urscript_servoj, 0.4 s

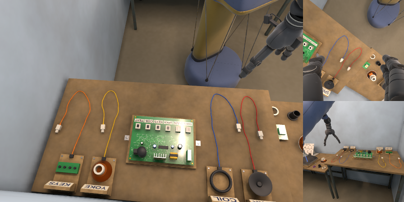R joints -7 132 9 119 -66 35 43, 565 -520 282, 0 0 -100, 0 100 0, 152, tips 0 -92 177, 15 90 178, -15 90 178. Torso joints 607. Base. Camera 770 -1082 855, -42 21 -89, 48 88 -2
servoj([-0.1216, 2.3103, 0.1557, 2.0855, -1.1500, 0.6151, 0.7573])
rq_move(0)
set_thumb([0.000, -0.092, 0.177])
set_index([0.015, 0.090, 0.178])
set_middle([-0.015, 0.090, 0.178])
set_torso([0.607])
set_base([0.000, 0.000, 0.0000])

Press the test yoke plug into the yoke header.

servoj([-0.0007, 2.2186, 0.0447, 2.1100, -1.1637, 0.5091, 0.7440])
rq_move(29)
set_thumb([0.000, -0.080, 0.177])
set_index([0.015, 0.078, 0.178])
set_middle([-0.015, 0.078, 0.178])
set_base([0.000, 0.000, -0.0008])
